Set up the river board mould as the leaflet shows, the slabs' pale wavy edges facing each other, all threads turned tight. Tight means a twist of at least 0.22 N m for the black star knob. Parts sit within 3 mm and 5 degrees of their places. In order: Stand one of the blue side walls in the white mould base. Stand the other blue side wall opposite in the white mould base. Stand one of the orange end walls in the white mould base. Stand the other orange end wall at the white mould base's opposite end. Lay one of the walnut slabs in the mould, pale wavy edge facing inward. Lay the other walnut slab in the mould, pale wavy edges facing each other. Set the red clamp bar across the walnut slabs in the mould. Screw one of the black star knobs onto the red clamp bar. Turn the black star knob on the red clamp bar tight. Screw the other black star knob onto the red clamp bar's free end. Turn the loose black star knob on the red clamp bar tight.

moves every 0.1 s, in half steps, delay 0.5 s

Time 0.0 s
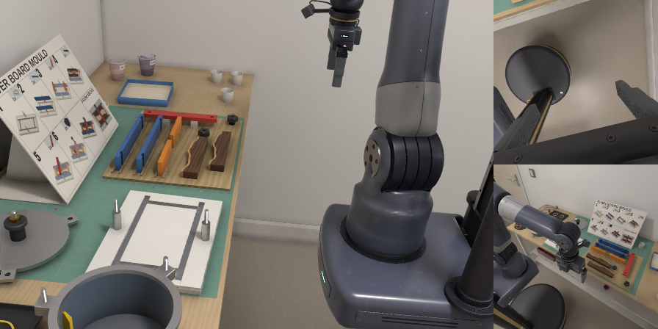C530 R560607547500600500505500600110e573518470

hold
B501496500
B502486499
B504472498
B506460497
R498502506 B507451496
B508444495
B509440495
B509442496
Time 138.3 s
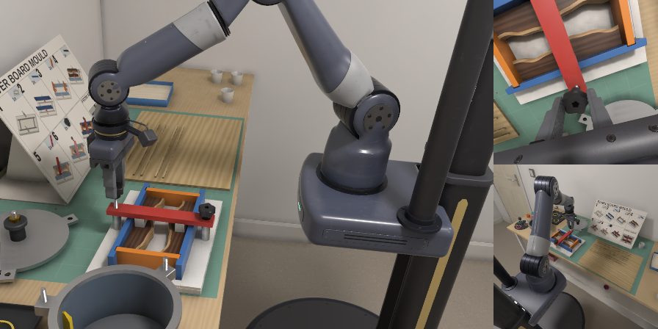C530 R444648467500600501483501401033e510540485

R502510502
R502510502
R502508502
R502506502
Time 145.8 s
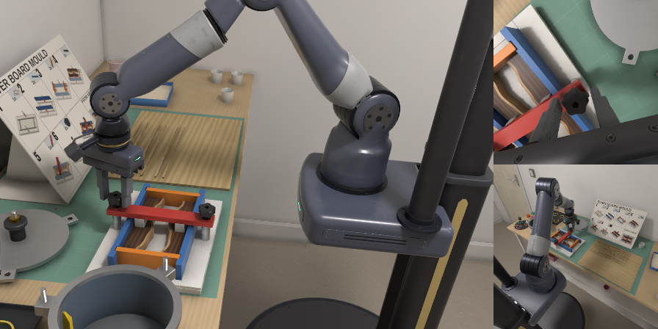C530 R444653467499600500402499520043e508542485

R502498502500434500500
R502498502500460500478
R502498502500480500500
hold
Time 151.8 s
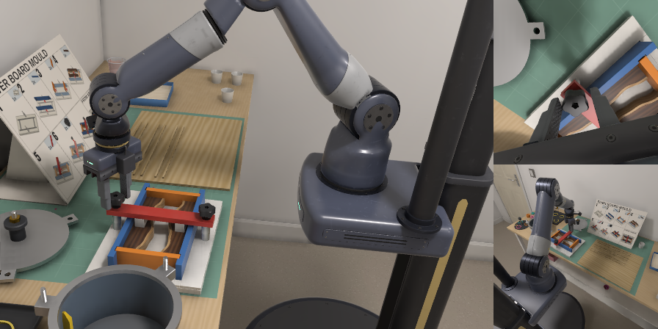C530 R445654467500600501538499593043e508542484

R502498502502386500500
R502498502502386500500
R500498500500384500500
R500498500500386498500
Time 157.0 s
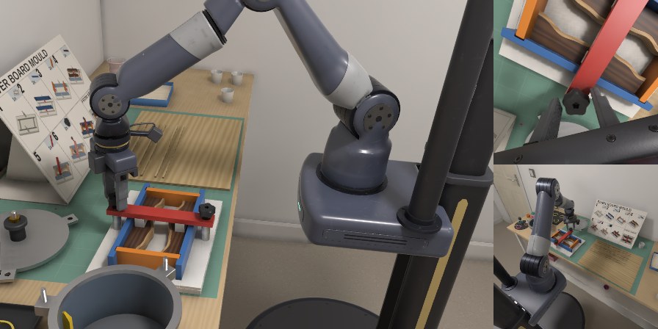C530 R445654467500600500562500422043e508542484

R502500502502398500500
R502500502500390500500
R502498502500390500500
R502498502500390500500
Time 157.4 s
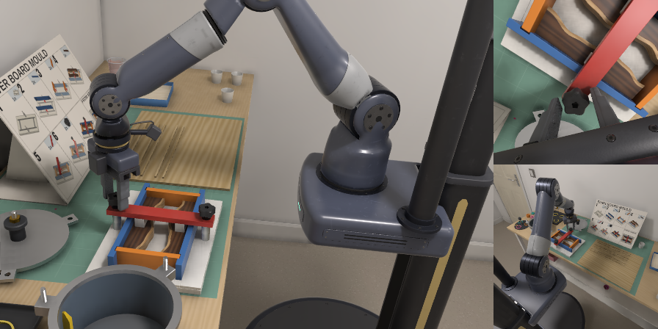C530 R444654467500600500580500440043e508543484

R502498502500392500500
R502498502500392500500
R502498502500390500500
R502498502502390498500
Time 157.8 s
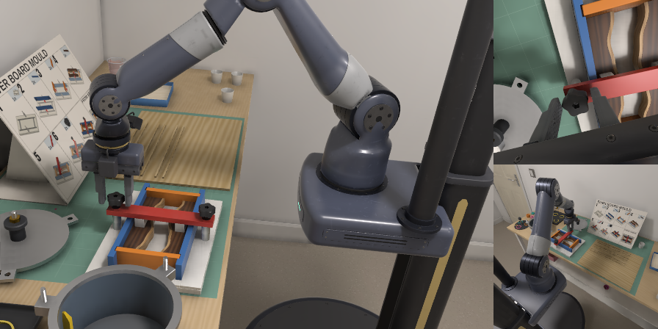C530 R444654467499600501599501517043e508542484

R502498502502390500500
R500498500500390500500
R502498500500390500500
R502500502500390500500
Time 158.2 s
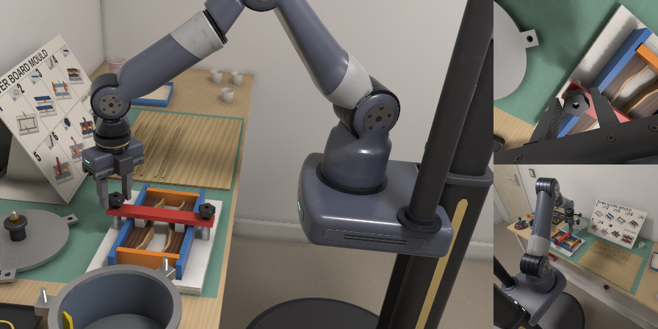C530 R445654467499600500554501584043e508542485

R502498502502392500500
R502498502502390500500
R502498500500392500500
R502498502500392500500
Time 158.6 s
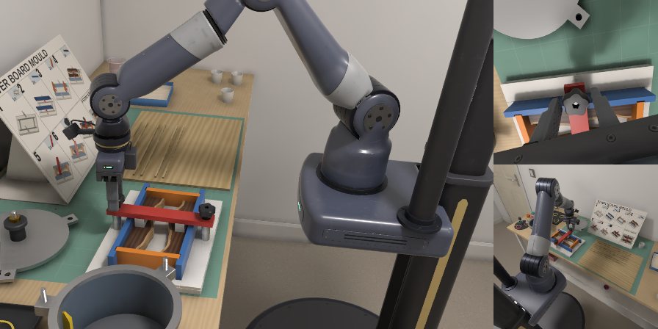C530 R444654467499600500473500596043e508542484

R502498502502396500500
R502498502502408500500
R502498502500428500500
R502498502500450500500
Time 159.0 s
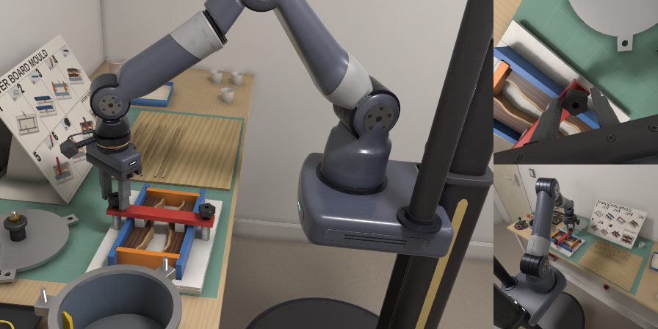C530 R445654467499600500410499544043e508542484

R502498502500470500478
R500498502500486500500
hold
hold
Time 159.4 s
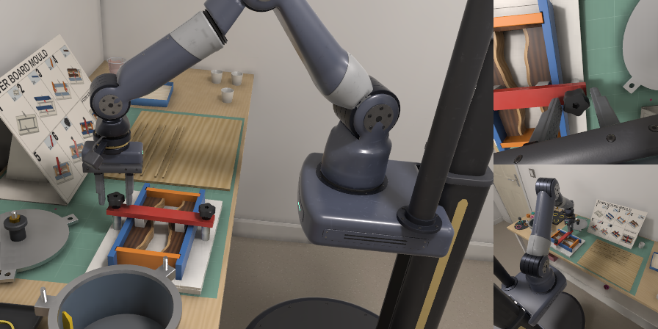C530 R445654467499600500403499478043e508542484

R502500502500510500500
R502500502500536500500
R502500502500564500500
R502500500500590500500
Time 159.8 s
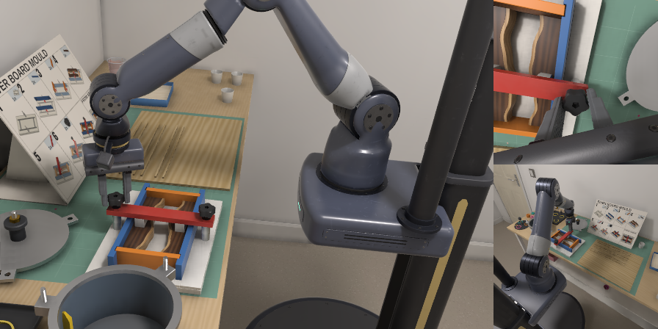C530 R445654467499600500407500464033e508542484

R502500500498606500500
R502500500498612500500
R500500500498612502500
R500500500498616502500
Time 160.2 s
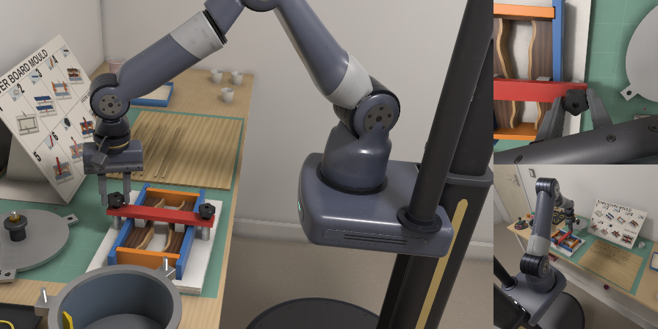C530 R445654467500600501401500490033e508542484

R500500500498616502500
R500500500498614502500
R500500500500612502500
R500500500500614502500
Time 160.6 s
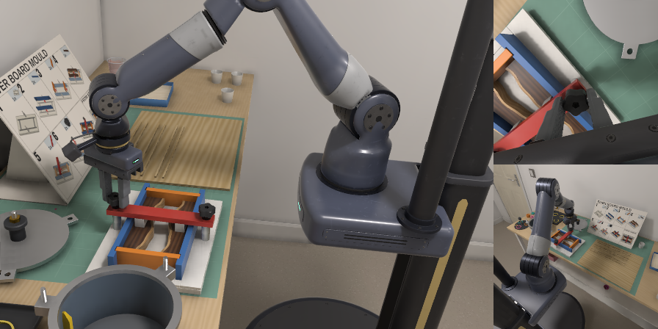C530 R445654467500600501425500566033e508543484

R500500502500614504500
R500500502500614504500
R500500502500610502500
R500500502500596502500
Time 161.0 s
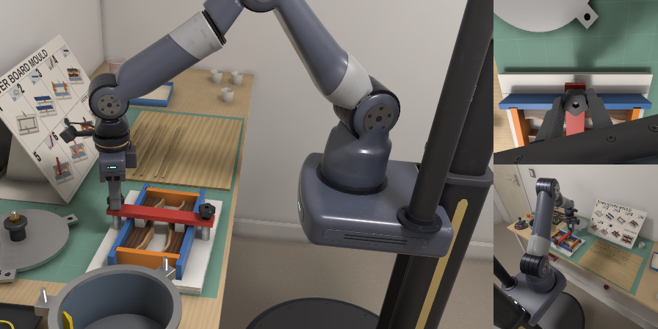C530 R445654467501600500503500600033e508543484

R500500502500580502500
R500500502500566502500
R500500502500552502500
R500500502500542502500
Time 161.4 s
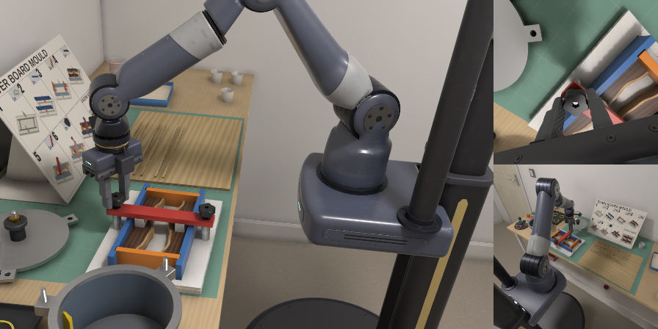C530 R445654467500600500577500564033e508543484

R500500502500534502500
R500500502500526502500
R500500502500518502500
R500500502500510502500
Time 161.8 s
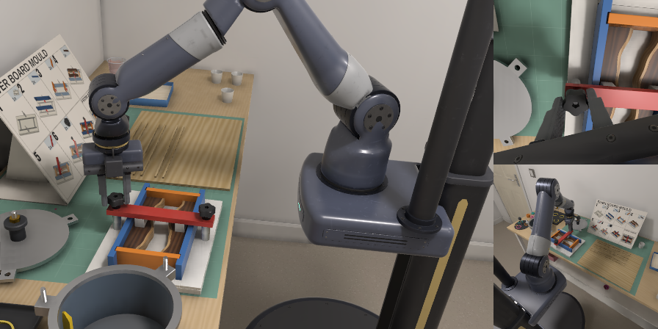C530 R445654467500600500598500518033e508543484

hold
hold
R500498502500502502512
hold
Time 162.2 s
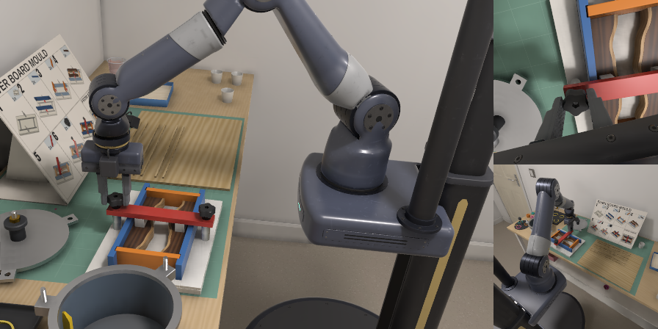C530 R445654467500600500600500499033e508543484

hold
hold
hold
hold
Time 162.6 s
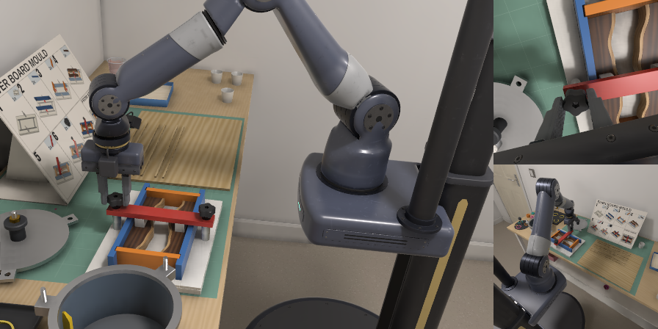C530 R444654467500600500600500497038e508543484

R502486502
R502472502
R504446502
R510424501500500500525
R530408498
R548406496
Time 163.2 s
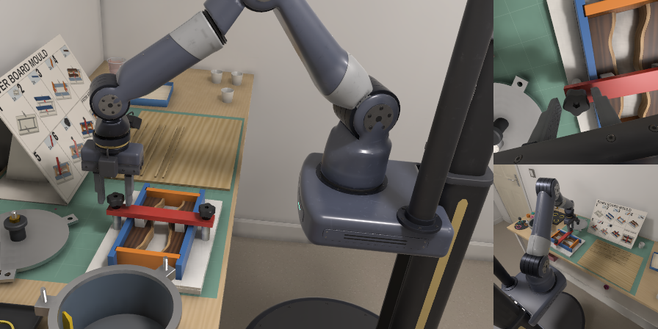C530 R444654467499600501600501497045e508542484

R556416497
R554432498
R540454499
R526472500
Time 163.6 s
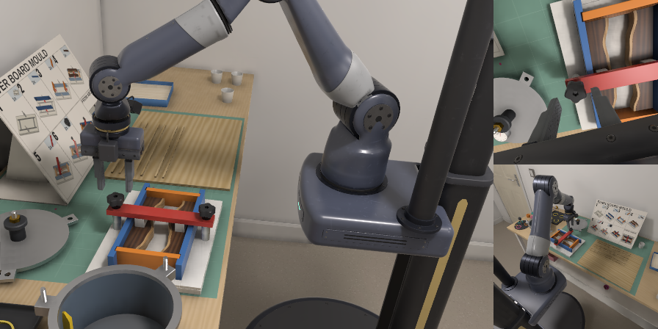C530 R446640467499600501600501497049e517535486

R512488501
R504496502
hold
hold
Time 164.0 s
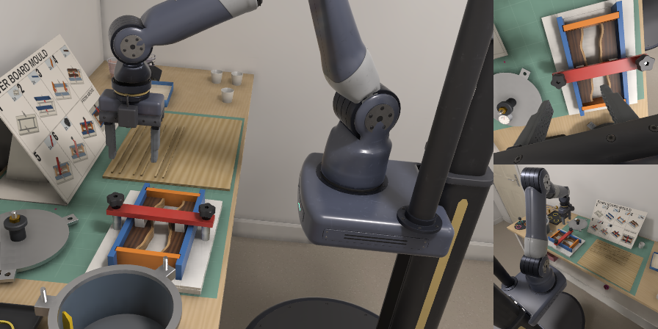C530 R457624466499600501600501497070e530526488

hold
hold
hold
hold
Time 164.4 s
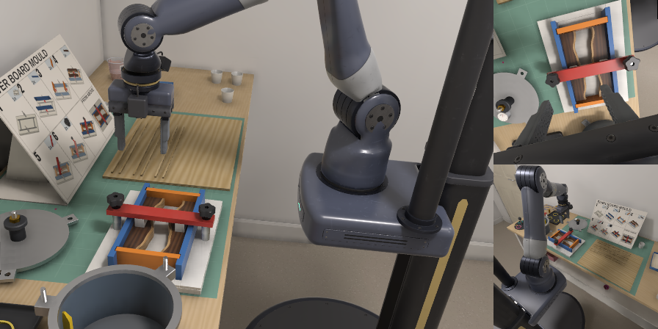C530 R459621466499600501600501497070e531525489

hold
hold
hold
hold
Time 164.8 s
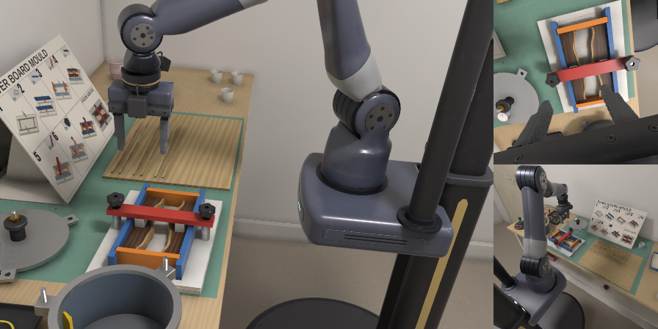C530 R459621466499600501600501497070e531525489

hold
hold
hold
hold
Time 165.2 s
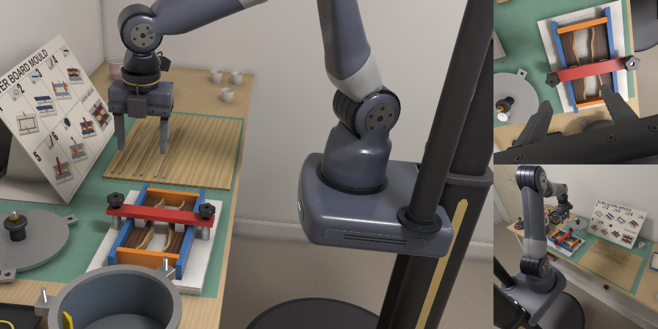C530 R459621466499600501600501497070e531525489

done
